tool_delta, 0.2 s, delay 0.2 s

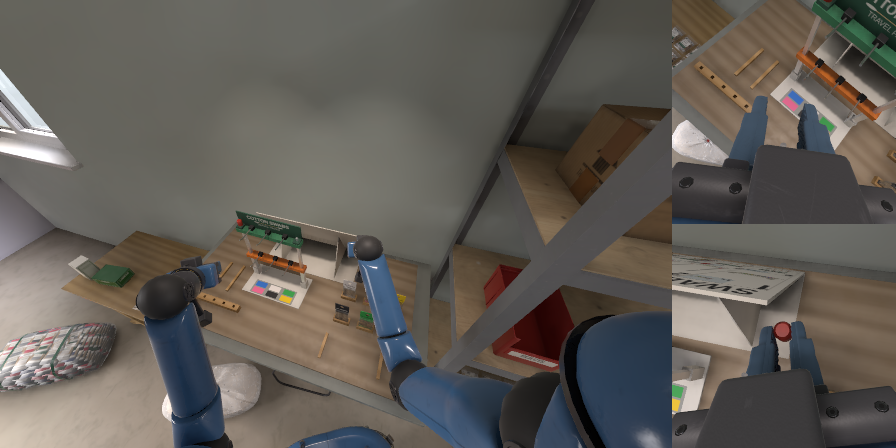R 84 666 561, -2 77 64, 100 0 3, 15. L -336 521 373, -18 66 73, 97 0 25, 31. Base. Head -12 44. Camera 1673, 0 69 72, 100 0 0

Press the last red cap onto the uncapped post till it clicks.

R511421436493497509485 L500500500 B500500500
